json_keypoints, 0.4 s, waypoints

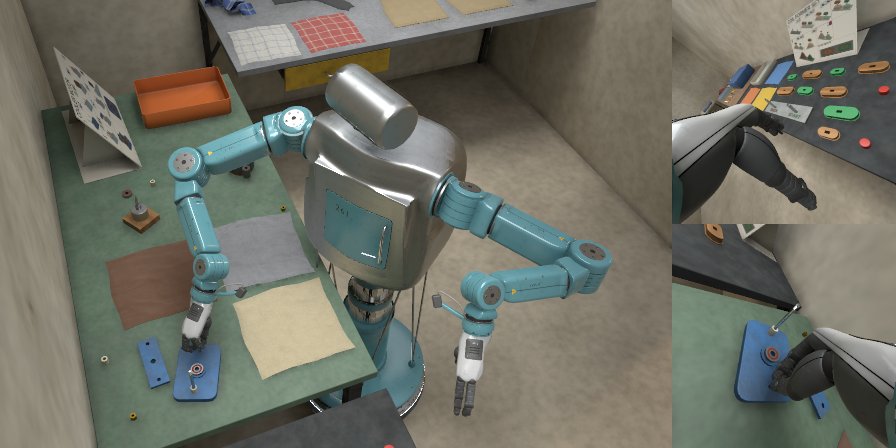R 543 -200 56, 0 0 -100, 99 10 0, 1, tips 14 36 124, 20 47 123, 3 58 125. L 400 430 282, 0 0 -100, -88 -47 0, 96, tips 15 12 123, 21 -106 124, 4 -106 125. Base. Camera 1139 559 1512, -58 -36 -73, -55 83 3
{"right": {"points": [543.1, -200.3, 175.6, 532.6, -201.1, 55.6, 553.9, -198.9, 55.6], "thumb": [14.3, 36.3, 124.3], "index": [20.1, 46.9, 123.4], "middle": [3.2, 58.5, 125.4]}, "left": {"points": [400.0, 429.9, 402.3, 349.1, 402.7, 282.1, 451.6, 457.0, 282.4], "thumb": [15.2, 12.0, 123.1], "index": [21.2, -105.7, 124.2], "middle": [4.1, -106.2, 125.3]}, "base": [0.0, 0.0, 0.000]}

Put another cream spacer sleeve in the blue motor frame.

{"right": {"points": [543.1, -200.3, 173.4, 533.3, -201.0, 53.3, 553.2, -199.0, 53.4], "thumb": [12.8, 47.9, 120.4], "index": [20.5, 44.1, 122.5], "middle": [4.2, 48.9, 120.8]}}
